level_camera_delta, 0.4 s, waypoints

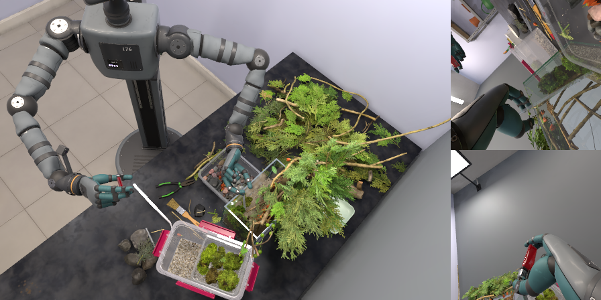R -200 914 377, 98 9 20, 21 -65 -73, 67, tips 15 7 124, 24 99 125, 6 79 125, -10 42 61, -21 40 55. L 151 1076 439, 61 -4 -79, 79 -7 61, 18, tips 15 -31 124, 24 -63 125, 7 -64 126, -10 -40 62, -22 -40 57. Camera 2042, 7 88 47, 100 -8 0

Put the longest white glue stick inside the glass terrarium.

R500500500500500500485t500504501i501500501m500497500r500500500l500500500 L501500499500500500501t500500500i500500500m500500500r500500504l500500502
